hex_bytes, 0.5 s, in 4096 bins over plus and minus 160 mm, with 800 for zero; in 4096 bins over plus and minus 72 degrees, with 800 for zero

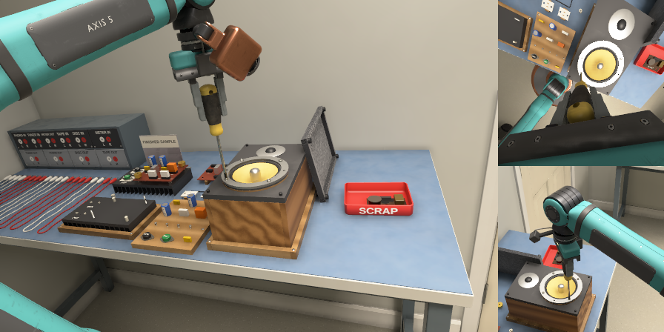R -99 169 647, 0 100 0, 95 0 31, 33. Camera 476, -6 42 91, 99 15 0

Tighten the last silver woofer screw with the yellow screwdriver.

8017FE7BE8027FF3D0CB0
